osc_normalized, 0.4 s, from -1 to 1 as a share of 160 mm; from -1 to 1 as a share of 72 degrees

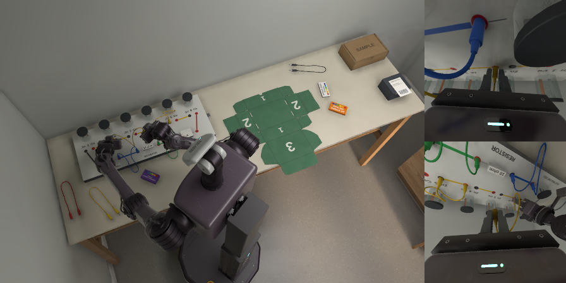R 560 -106 1044, 64 0 -77, 0 100 0, 11. L 721 -5 913, 46 -45 -76, 70 71 1, 15. Base. Camera -229 355 2612, 28 -35 -89, -78 -62 0

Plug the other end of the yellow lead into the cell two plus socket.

[0.021, 0.007, -0.002, 0.000, 0.000, 0.000, 1.00, -0.006, 0.006, 0.022, 0.000, 0.000, 0.000, 0.53, 0.000, 0.000, 0.000]
